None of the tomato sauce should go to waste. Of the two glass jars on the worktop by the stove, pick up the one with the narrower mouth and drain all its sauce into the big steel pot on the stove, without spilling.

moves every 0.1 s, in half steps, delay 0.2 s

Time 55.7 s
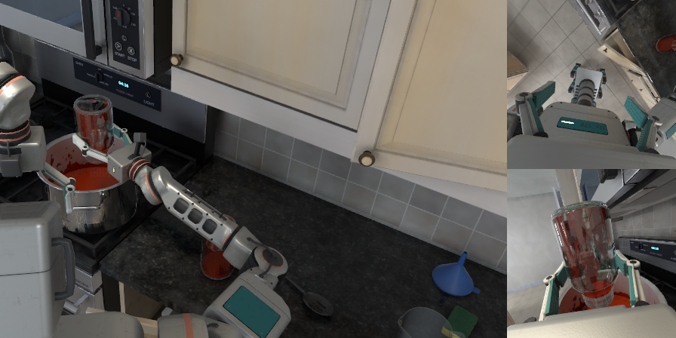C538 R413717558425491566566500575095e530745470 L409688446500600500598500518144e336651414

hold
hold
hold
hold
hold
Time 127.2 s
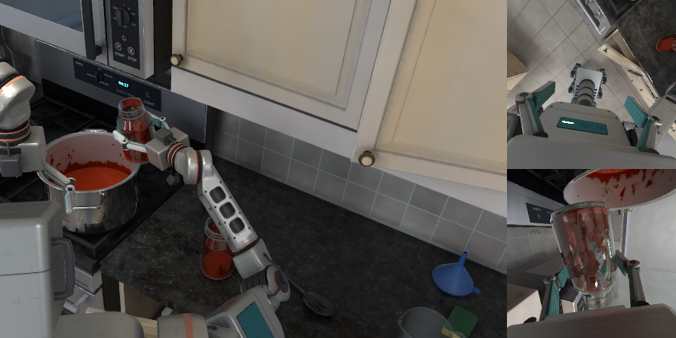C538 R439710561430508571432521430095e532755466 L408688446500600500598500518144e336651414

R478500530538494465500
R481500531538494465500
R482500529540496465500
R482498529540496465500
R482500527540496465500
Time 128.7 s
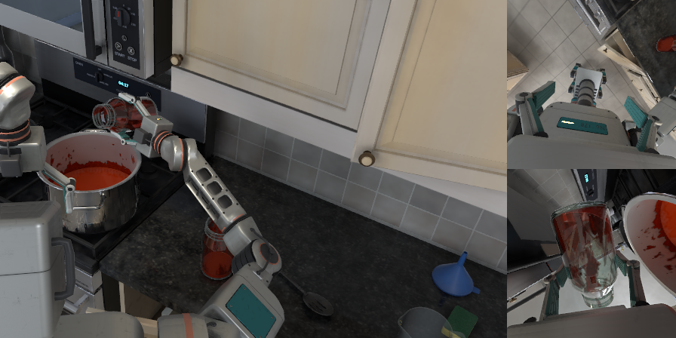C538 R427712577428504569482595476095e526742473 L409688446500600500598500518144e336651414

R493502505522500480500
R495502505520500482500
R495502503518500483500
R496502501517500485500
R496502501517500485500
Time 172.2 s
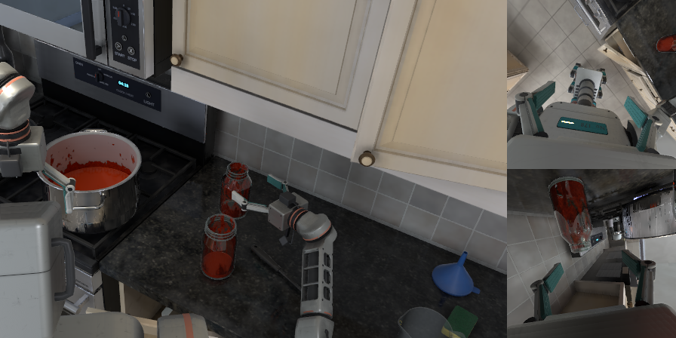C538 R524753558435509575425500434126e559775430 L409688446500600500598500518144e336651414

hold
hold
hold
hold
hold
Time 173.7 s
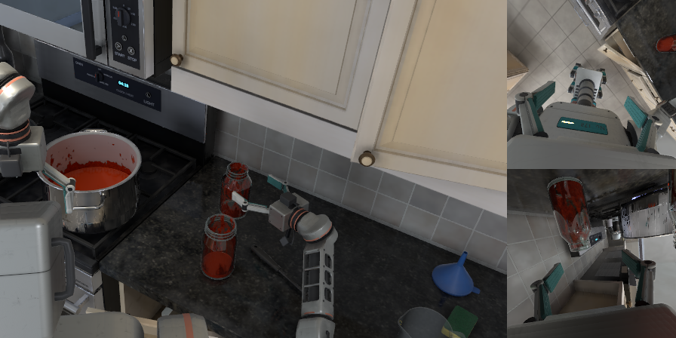C538 R524752558434509575425500434126e559775429 L409688446500600500598500518144e336651414

done
